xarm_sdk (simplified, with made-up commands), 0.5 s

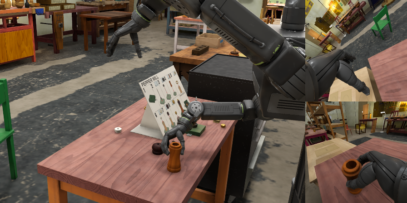R 373 -127 73, -17 68 -71, 97 25 0, 41, tips 13 7 105, 20 61 106, 5 61 105, -9 34 55, -18 33 50. L 548 -52 453, 0 0 -100, -100 0 0, 81, tips 13 10 103, 18 -89 104, 3 -90 105, -11 -90 102, -24 -88 86. Base. Camera 272 1012 690, 15 -93 -34, -98 -18 4
right.set_servo_cartesian([373.4, -127.1, 73.2, 179.8, -44.7, 104.5])
right.set_gripper_position(432)
right.move_thumb(12.5, 7.4, 104.8)
right.move_index(19.7, 60.6, 105.6)
right.move_middle(5.2, 61.3, 105.1)
right.move_ring(-8.5, 33.6, 55.4)
right.move_little(-18.3, 33.3, 50.2)
left.set_servo_cartesian([548.3, -52.5, 453.3, 179.9, 0.1, -90.0])
left.set_gripper_position(850)
left.move_thumb(12.7, 10.3, 103.3)
left.move_index(17.7, -89.1, 104.2)
left.move_middle(3.3, -89.6, 105.2)
left.move_ring(-10.5, -90.1, 102.1)
left.move_little(-23.7, -87.9, 85.7)
base.move(0.0, 0.0, 0.0)

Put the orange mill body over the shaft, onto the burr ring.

right.set_gripper_position(226)
right.move_thumb(13.4, 27.0, 102.2)
right.move_index(19.0, 51.5, 103.4)
right.move_middle(5.2, 53.0, 103.1)
right.move_ring(-8.5, 33.6, 53.4)
right.move_little(-17.3, 33.3, 48.2)
left.set_servo_cartesian([548.2, -52.5, 453.4, 180.0, 0.1, -90.0])
